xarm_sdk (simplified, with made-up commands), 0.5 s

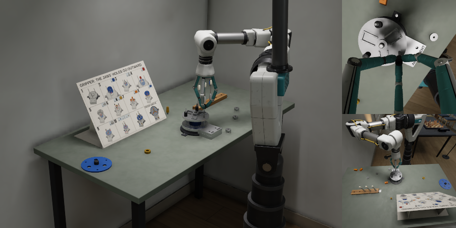R 358 -372 133, 0 0 -100, -91 42 0, 9, tips 0 -12 199, 10 6 198, -9 4 199. Base. Camera -204 1749 1043, 29 -87 -40, -95 -32 1
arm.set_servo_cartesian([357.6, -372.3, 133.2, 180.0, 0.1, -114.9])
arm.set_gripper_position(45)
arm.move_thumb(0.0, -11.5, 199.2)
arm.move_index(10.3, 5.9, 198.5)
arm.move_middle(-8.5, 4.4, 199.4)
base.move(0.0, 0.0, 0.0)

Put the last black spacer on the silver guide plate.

arm.set_servo_cartesian([357.9, -372.1, 120.2, 180.0, 0.0, -114.9])
arm.set_gripper_position(0)
arm.move_thumb(0.0, -0.2, 195.2)
arm.move_index(-0.8, -2.2, 193.4)
arm.move_middle(3.8, -5.8, 193.4)
